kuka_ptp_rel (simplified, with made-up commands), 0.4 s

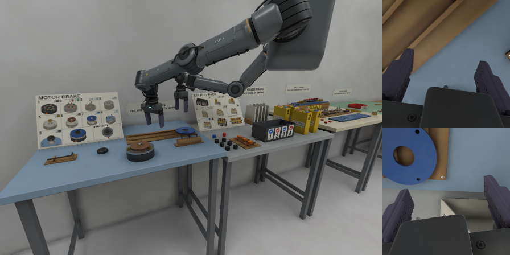R joints 33 -5 -2 72 -12 -106 -45, 602 -173 984, -1 0 -100, 87 -49 -1, 94. L joints 65 -3 -30 14 -66 -54 -15, 639 86 945, 0 -12 -99, -100 8 -1, 82. Torso joints 552. Base. Camera 56 901 1238, 38 -87 -31, -92 -40 0

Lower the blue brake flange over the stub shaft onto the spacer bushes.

R: PTP_REL {A1 -0.79, A2 -0.98, A3 4.83, A4 -2.96, A5 -9.48, A6 2.58, A7 -14.69}
L: PTP_REL {A1 -10.66, A2 1.24, A3 -2.41, A4 21.52, A5 -9.48, A6 -4.38, A7 30.23}
L: GRIP(93.7)
